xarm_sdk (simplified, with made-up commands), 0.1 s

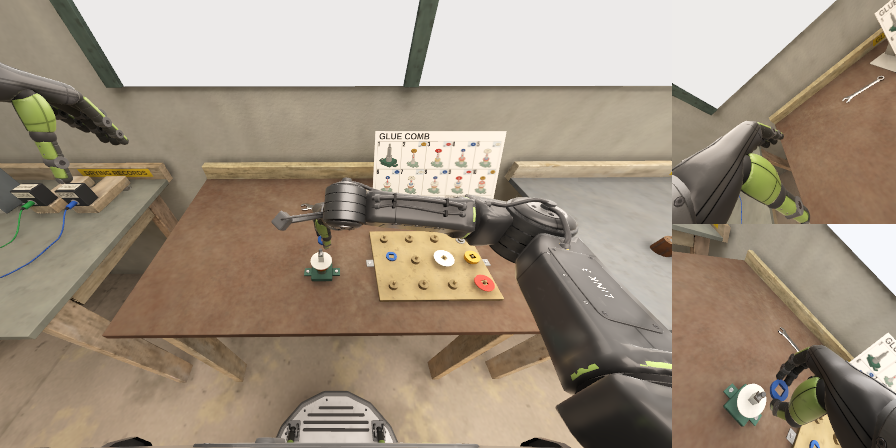R 469 32 133, 1 1 -100, 97 26 1, 26, tips 15 26 125, 24 68 125, 6 67 125, -10 42 58, -21 41 53. L 433 392 381, 0 0 -100, -100 0 0, 96, tips 15 12 123, 21 -106 124, 4 -106 125, -13 -107 122, -28 -104 102. Base. Head 0 46. Camera 104 2 562, 69 0 -72, 0 -100 0
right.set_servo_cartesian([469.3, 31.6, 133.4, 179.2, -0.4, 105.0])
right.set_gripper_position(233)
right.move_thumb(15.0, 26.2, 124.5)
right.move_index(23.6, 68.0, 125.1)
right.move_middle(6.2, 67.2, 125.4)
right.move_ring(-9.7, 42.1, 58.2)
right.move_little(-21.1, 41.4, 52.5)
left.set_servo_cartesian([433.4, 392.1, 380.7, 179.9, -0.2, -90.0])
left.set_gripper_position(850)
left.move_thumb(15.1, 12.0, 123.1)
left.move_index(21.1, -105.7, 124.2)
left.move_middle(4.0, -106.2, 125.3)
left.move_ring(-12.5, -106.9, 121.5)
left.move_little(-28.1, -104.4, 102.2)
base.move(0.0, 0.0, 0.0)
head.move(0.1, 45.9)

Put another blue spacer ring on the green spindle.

right.set_servo_cartesian([464.9, 35.7, 128.3, 179.2, -0.6, 105.2])
right.set_gripper_position(100)
right.move_thumb(15.0, 33.0, 123.3)
right.move_index(23.3, 65.5, 124.6)
right.move_middle(6.1, 63.4, 124.4)
right.move_ring(-9.8, 42.2, 58.1)
right.move_little(-20.8, 41.4, 52.4)
left.set_servo_cartesian([433.5, 392.0, 380.6, 179.9, -0.1, -89.9])
base.move(0.0, -0.2, 0.0)
